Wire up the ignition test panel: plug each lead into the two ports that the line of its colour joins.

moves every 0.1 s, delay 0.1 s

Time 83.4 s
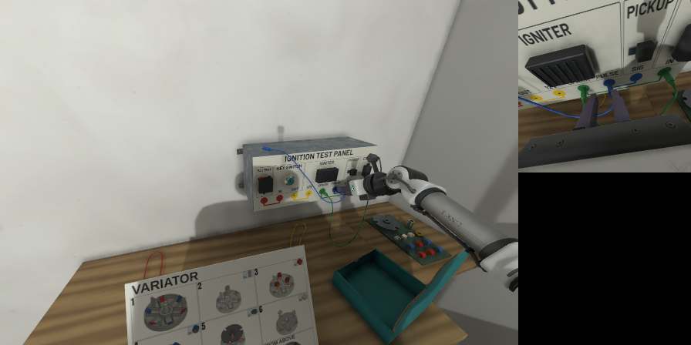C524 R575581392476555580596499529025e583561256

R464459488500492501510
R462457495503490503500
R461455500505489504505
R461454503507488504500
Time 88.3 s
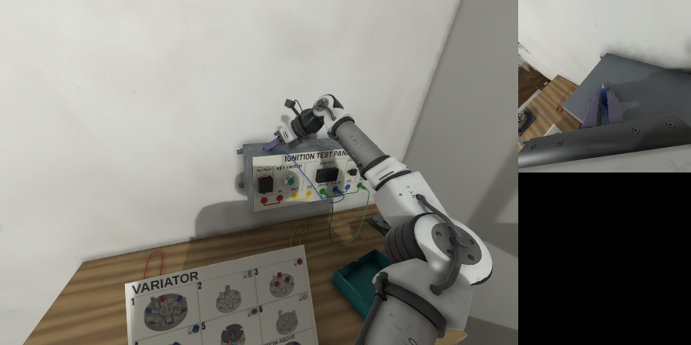C524 R504544399431557545554500584011e563554296

R501497499
R502491496500501499500
R507482492500502500500
R514479488500503500500
R526483486500504500500
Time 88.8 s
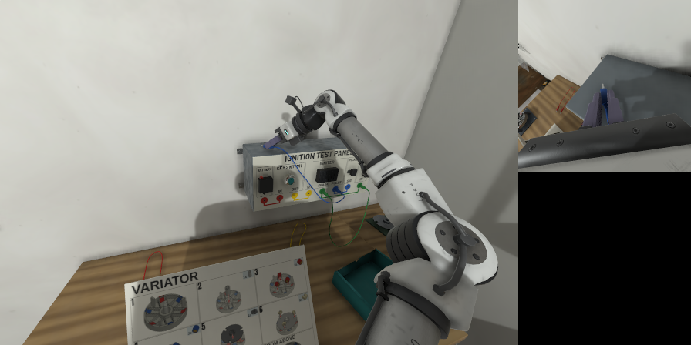C524 R506540397432558546556500583011e563551293

R536492486500506500500
R544499486500508501500
R547503485500509500500
R548505485500510500500
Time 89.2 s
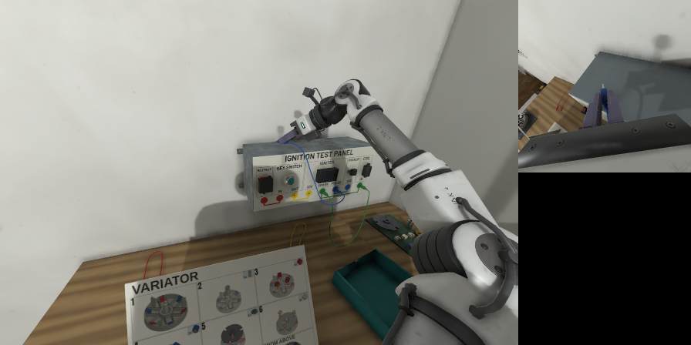C524 R521537391437557552564500577011e570551283

R549505485500510500500
R550505485500510500500
R549505484500509500500e512502471
R549505484501509500500
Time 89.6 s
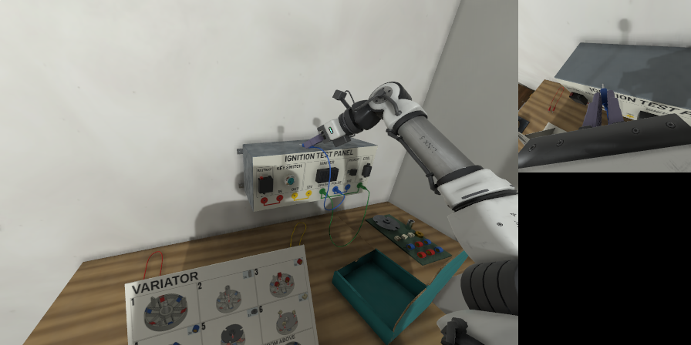C524 R539539386444557560573500569011e575553274

R549504485501509500500
R548505486500509500500
R544504487500509500500
R533503489500507500500
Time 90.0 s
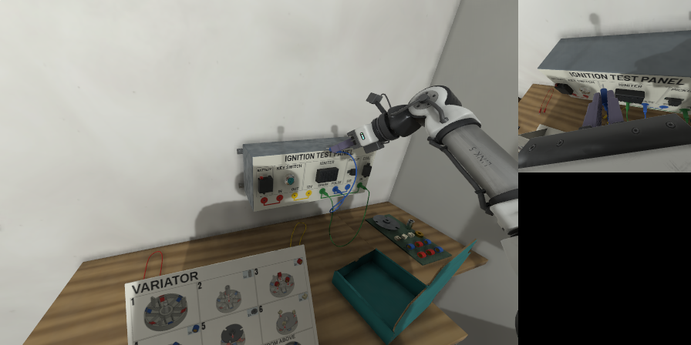C524 R559540380452556567581500559011e579555264

R522502493500505500500
R511502497
hold
hold
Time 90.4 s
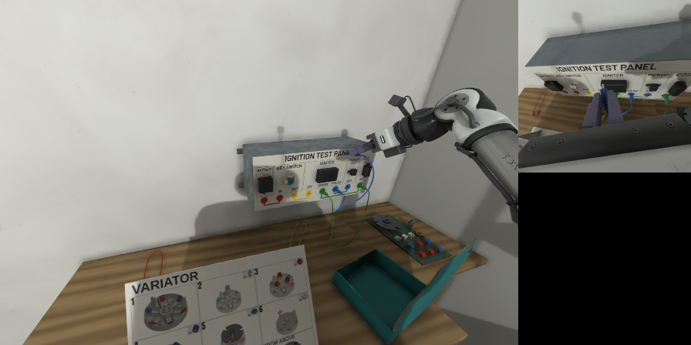C524 R569541377457556570585500552011e580556259

hold
hold
R501501501
R505508505500501501500e500500499
R513522513500504501500e501502499
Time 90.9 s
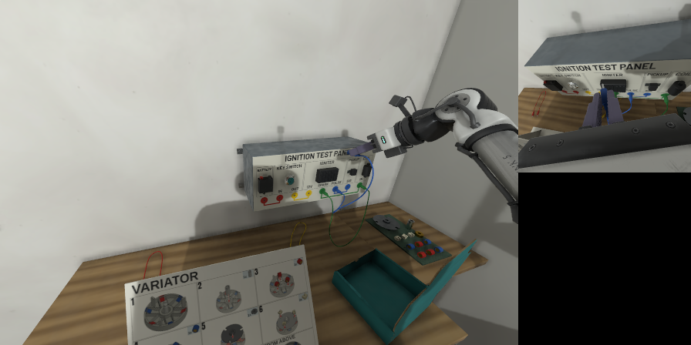C524 R569542377457556570585500552011e580556260

R523540522500507501500e503508501
R532555526500509501500e504510501
R539566526500511501500e504511500
R543569520500512500500e503508497
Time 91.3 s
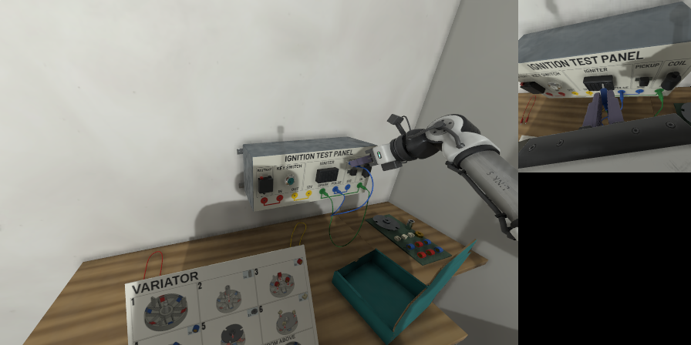C524 R579560386463556574590502544011e582560260

R541565514499512498500e503509498
R535553507499510498500e503508498
R523536503499507498500e502505498
R512518500e500501498
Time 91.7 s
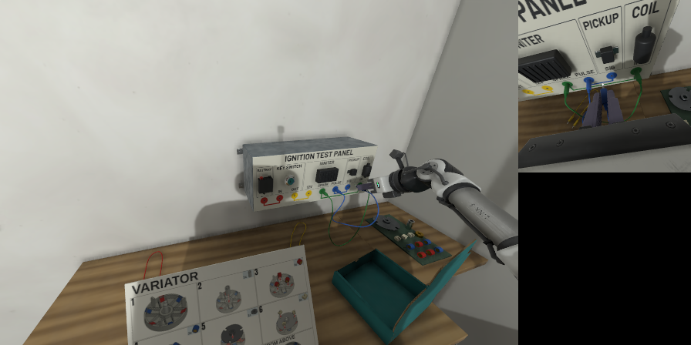C524 R595584391475557578595501530011e583563259

R503505500e500500501
Re500500501
hold
hold
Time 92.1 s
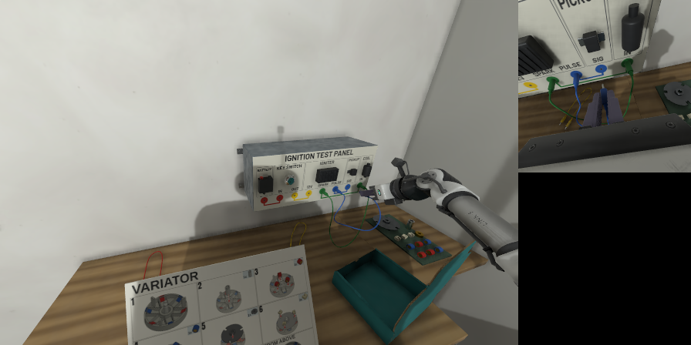C524 R596587391477558578596500528011e583563259

hold
hold
hold
hold
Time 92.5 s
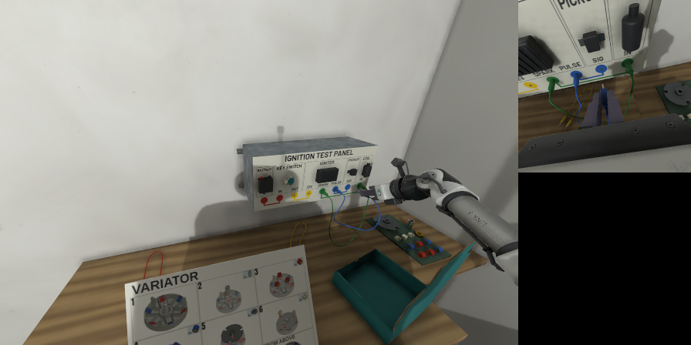C524 R596587391477557578596500528011e583563259

hold
R499501502
R498502506
R497503510
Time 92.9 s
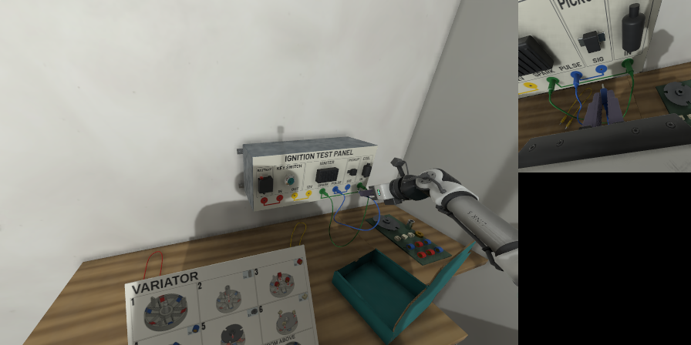C524 R596587392477557579596500528011e583563260

R496504514
R496505515501500500500
R496505515
R497504512
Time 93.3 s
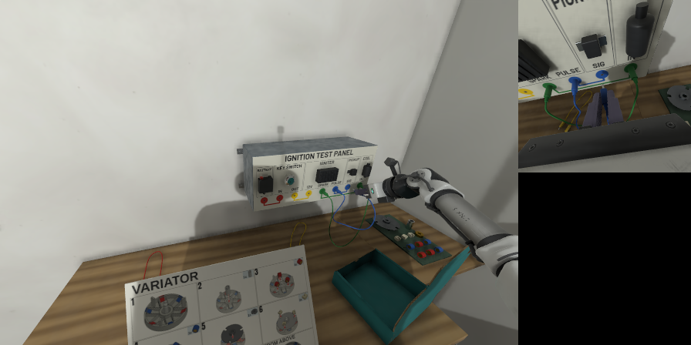C524 R594589398477557579596500528011e582565266

R498502508
R499501504
hold
hold
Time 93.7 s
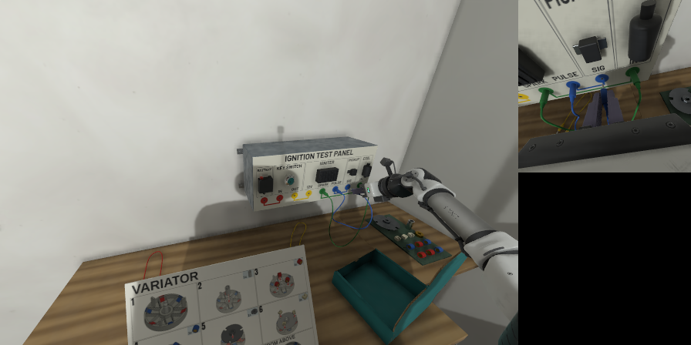C524 R594589400477557579596500528011e581565268

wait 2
R499500502
R499501504
R498501506
R499501506
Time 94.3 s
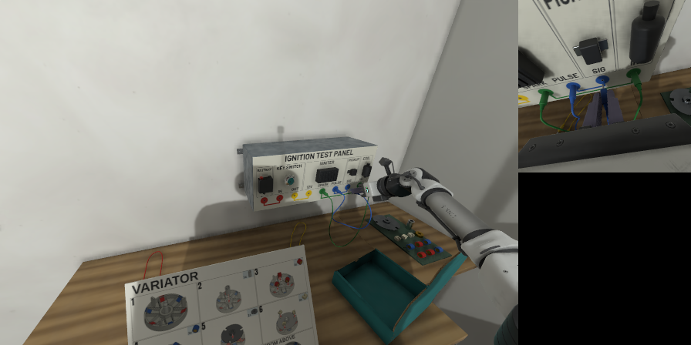C524 R593590401477557579596500528011e581565269

R499500506
R498500506
R498500506
R498500506
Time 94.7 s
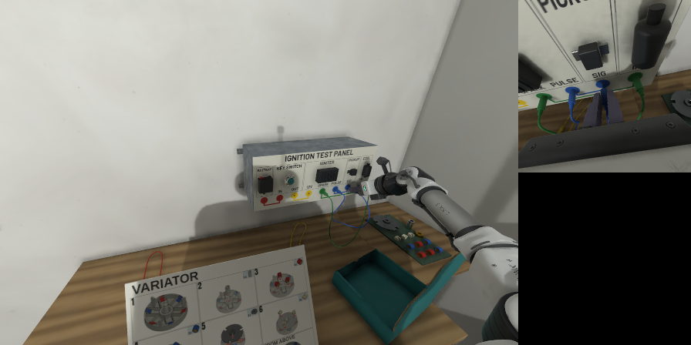C524 R593590404477557579596500528011e580566272

R499500505
hold
R499500503
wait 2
R498500506
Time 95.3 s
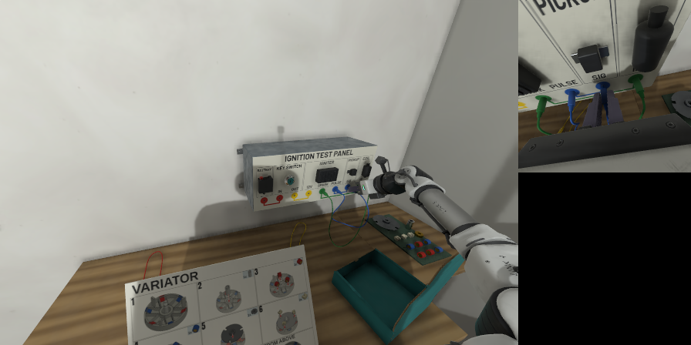C524 R593590405477557579596500529011e580566273

R497500510
R496500511
R496500511
R496500513
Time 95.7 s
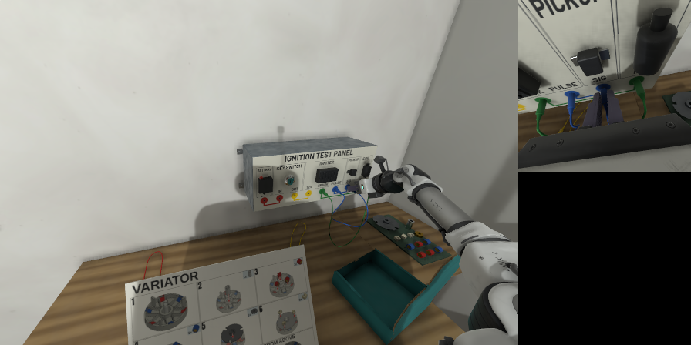C524 R592590406476558578596500529011e579566275

R496500514
hold
hold
R498500507
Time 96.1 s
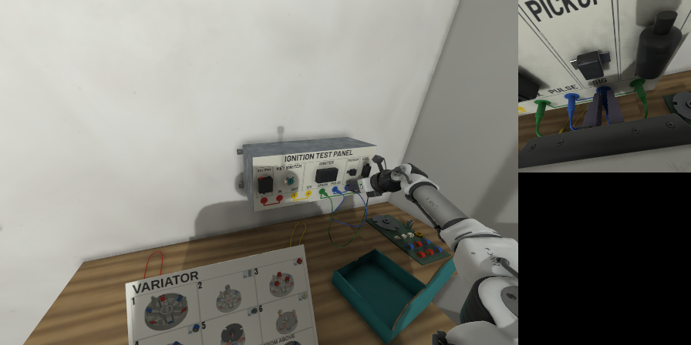C524 R592590408476558578596501529011e578566277

R499500503
R500500500
R500500498
R500500497
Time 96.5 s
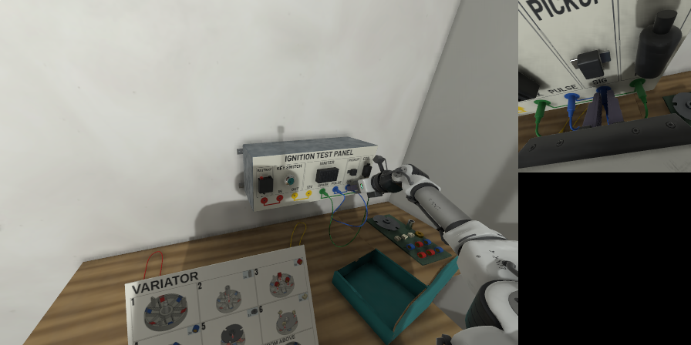C524 R592590407477557579596500528011e579566275

hold
hold
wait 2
R500499500
R499499501499500500514
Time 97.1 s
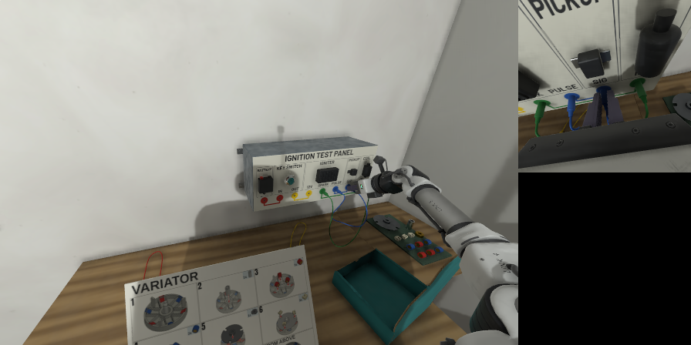C524 R592590407477556579596500528011e579566274

R499499502
hold
hold
R500500501
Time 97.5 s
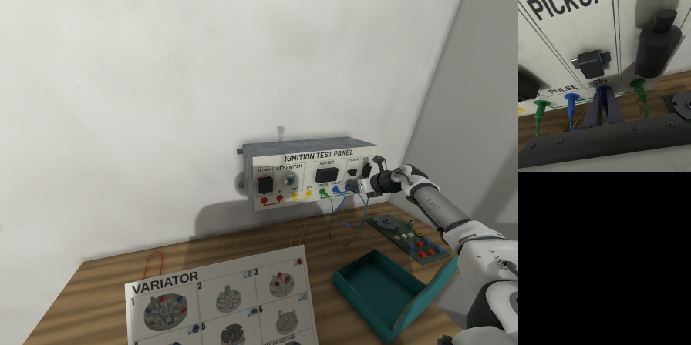C524 R592590407477557579596500528021e579566275

hold
R501500499
R501497494
R502494487501499500500
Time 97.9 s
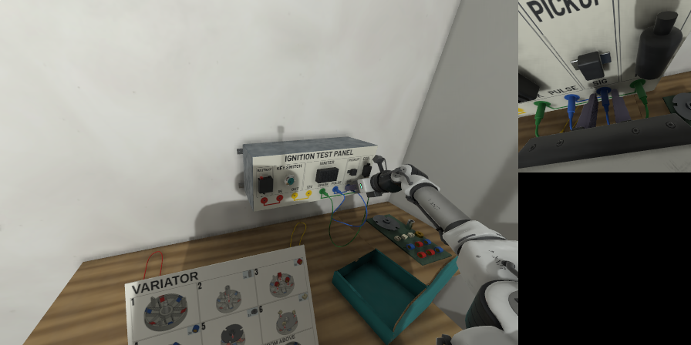C524 R592590407477557579596500528025e579566275

R500489477501498500500
R495486470500496500504e506489471
R482485466499492499500
R469486465498488499509
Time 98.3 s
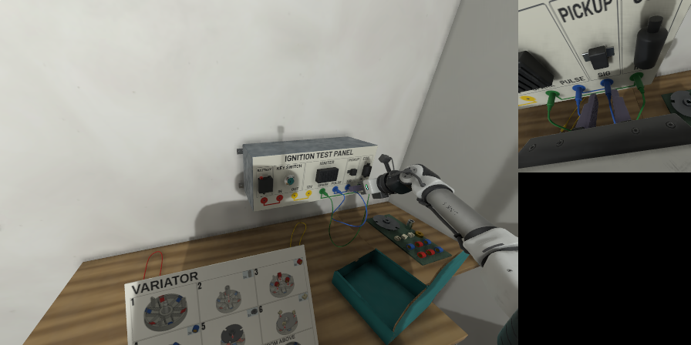C524 R591586399475557579595500530025e581563266

R459488465497485499500
R454489465497483499513
R451490465497483499500
R451490466497483499517
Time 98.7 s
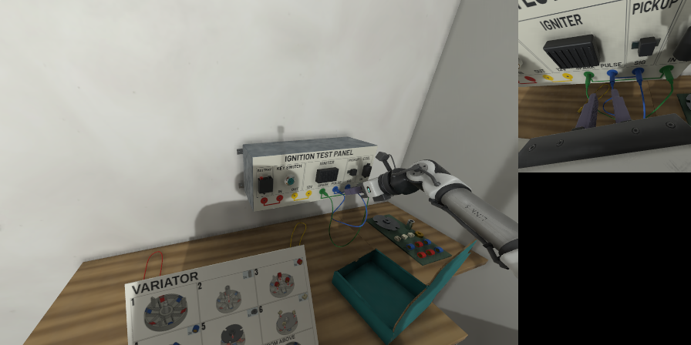C524 R577581384462560571588499548025e583560255

R453490467497483499500e499493485
R456490469497484499500
R466493476498487499500
R477495484499491499500
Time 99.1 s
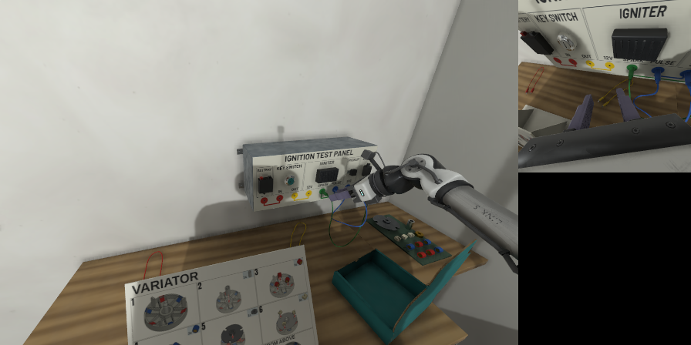C524 R556576369448563557573499568042e582557247

R489498493499495500500
R496499498
hold
R500500500
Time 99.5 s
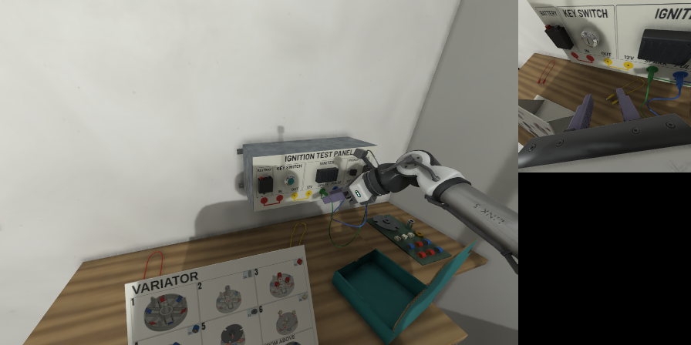C524 R552576366445564553569500572042e582557247

hold
R499504502500499498500
R497514506501495494500
R494529511502490487500e498498515
R492543516503484480500e497498522
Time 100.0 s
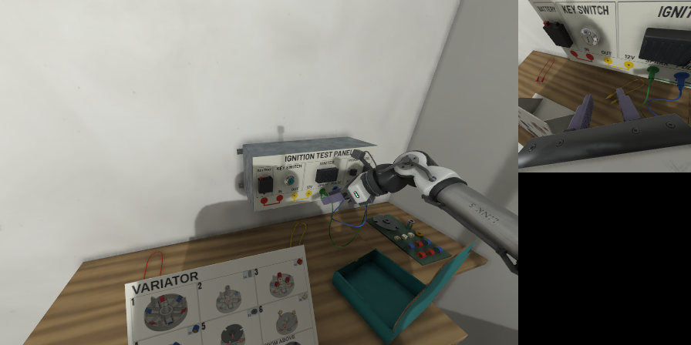C524 R551578367445566552567497574042e582557248

R489555518504478473500e495498530
R488564519505472469500e494500536
R487570518505466465500e491499540
R487571516504460463500e488498543
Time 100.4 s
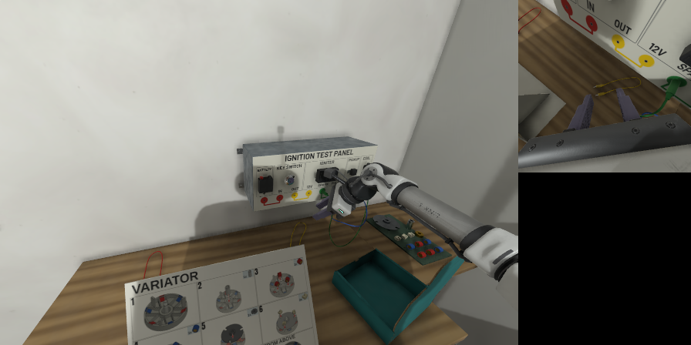C524 R546603375460582540530470591042e580557264

R488569514503456463500e485499544
R491564512502454464500e482497542
R493556510501454466500e481497539
R494546508500456469500e481498535
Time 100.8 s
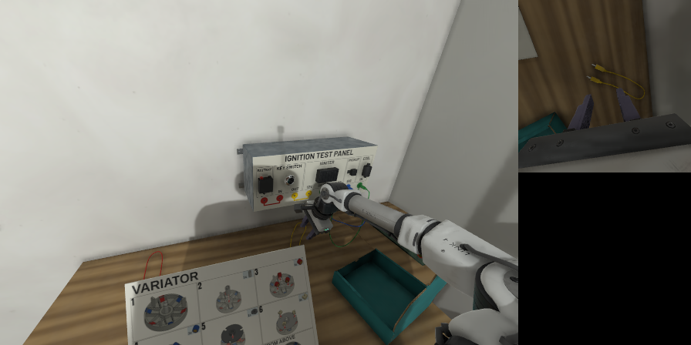C524 R541631381486595527455470584042e573556281

R495537506499460474500e483499529
R496529505498467479500e485499523
R498520504498475484500e488498517
R498511503499485490500
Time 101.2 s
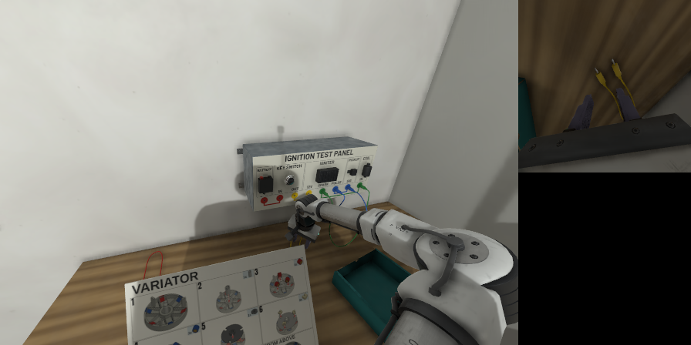C524 R540644383505597524415491551042e568556290

R499504501499493496500
hold
R501500500500500500500
hold
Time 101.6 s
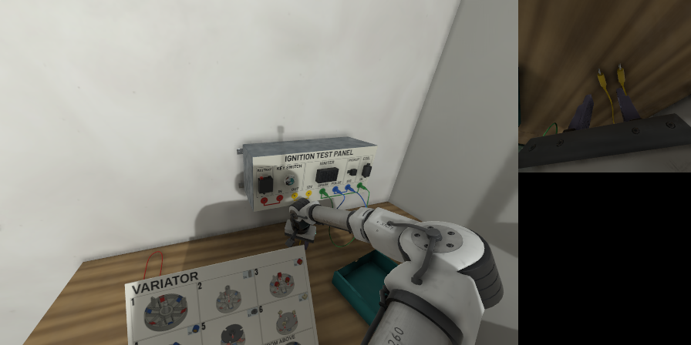C524 R539647384510597524408500538042e566556292

R500500500500501500497
R499504499500500500500
R499510498e504508499
R500517496e506513499
R500521496500499500500
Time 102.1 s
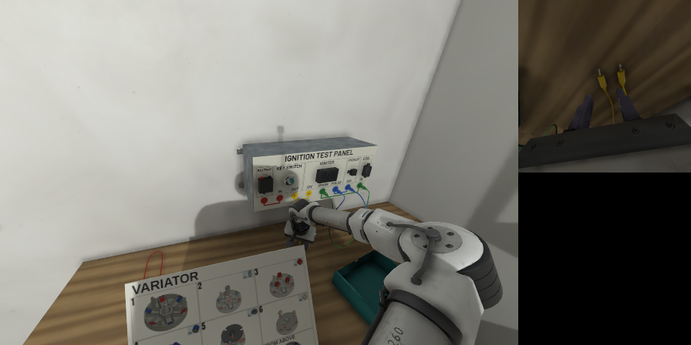C524 R539649383510597524408500538042e566557293

R500520496500499500497
R499516498
R500511500501500500497
R500508500
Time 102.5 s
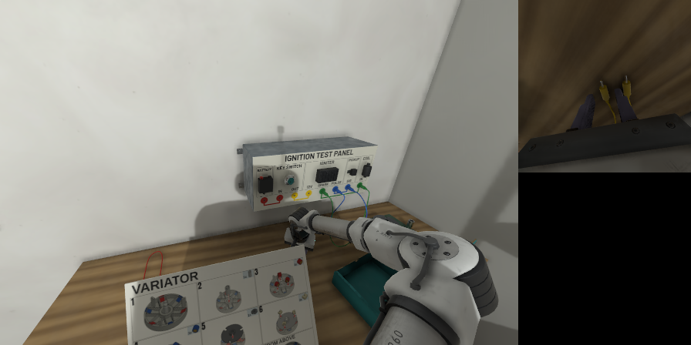C524 R539657382510597524407500537036e568562293

R500504500500500500497
R500502500
R501501500500500500497
hold
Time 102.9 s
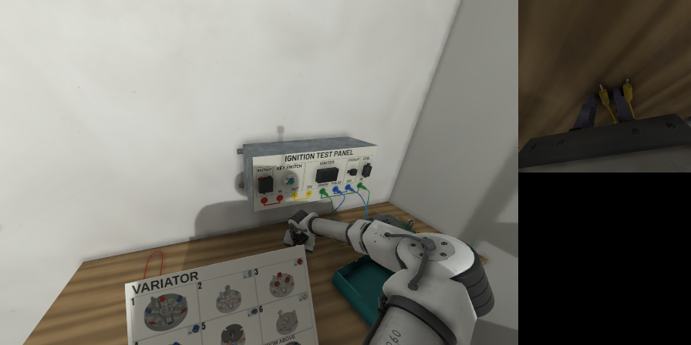C524 R539659382510596525407500537028e568563293

R501501500500500500497
hold
R501501500499500499497
hold
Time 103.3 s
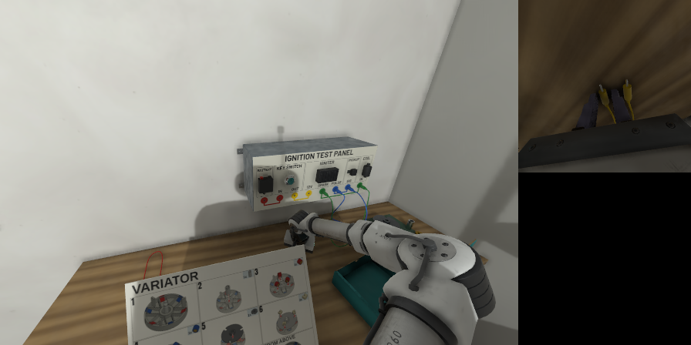C524 R539659382509596525407499537023e568563293

R501501500500500499497
hold
R501501500500500500497
hold
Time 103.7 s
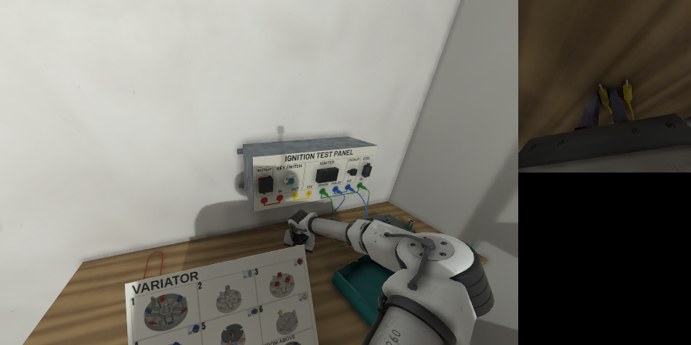C524 R539659382510596525407500537020e568563294

R501501500500500500497
hold
R501501500500500500497
hold
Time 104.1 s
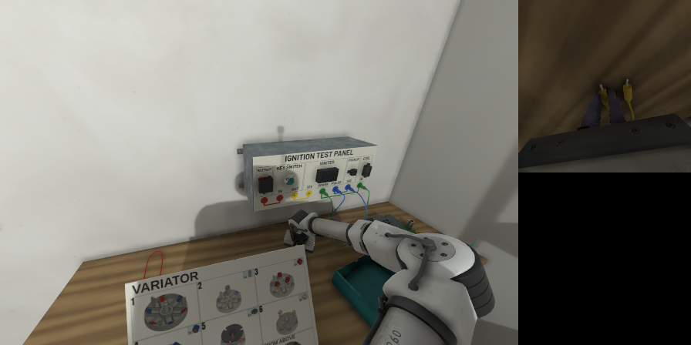C524 R539659382509596525407500537013e568563293

R501501500500500500497
hold
hold
R500501500500500499496
R500497499500500499508
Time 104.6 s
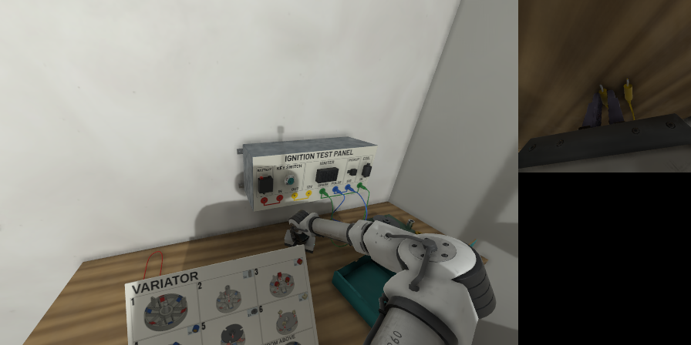C524 R539659382510596525407500537012e568563293

R500491498
R501483497
R501477496e504493491
R501478496e506498490
